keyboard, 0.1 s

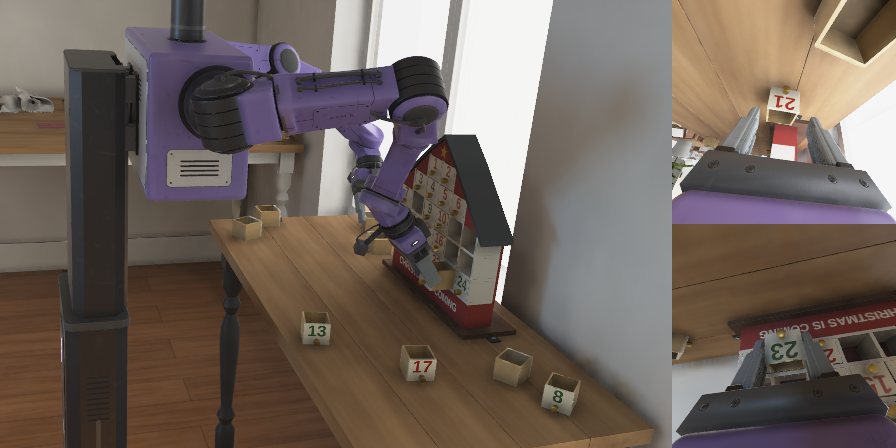R 242 627 1540, 54 82 20, -35 0 94, 49. L 160 651 1945, 19 82 -54, 95 -1 31, 66. Base. Camera 1505, 3 33 94, 100 -9 0

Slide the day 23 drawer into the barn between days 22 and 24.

R> x10
